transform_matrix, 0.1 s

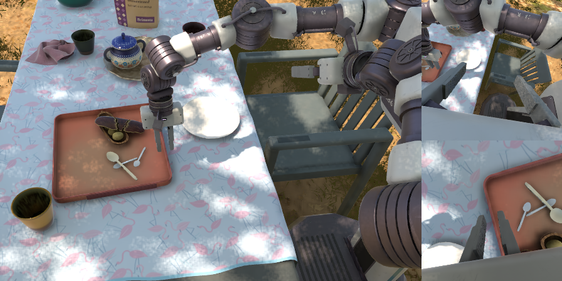R 652 -185 60, -3 26 -97, 100 9 0, 24. L 313 -79 400, 5 -80 -60, -100 -5 -2, 104. Camera 677 536 883, -14 -66 -73, -99 15 5
right matrix: -0.089 0.996 -0.028 0.652 0.961 0.093 0.259 -0.185 0.260 -0.003 -0.965 0.060; gripper: 0.024
left matrix: 0.011 -0.999 0.052 0.313 -0.599 -0.049 -0.799 -0.079 0.801 -0.023 -0.599 0.400; gripper: 0.104

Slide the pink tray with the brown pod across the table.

right matrix: -0.088 0.996 -0.028 0.650 0.961 0.092 0.259 -0.183 0.261 -0.004 -0.965 0.061
left matrix: 0.010 -0.999 0.053 0.313 -0.599 -0.048 -0.799 -0.079 0.801 -0.024 -0.599 0.400
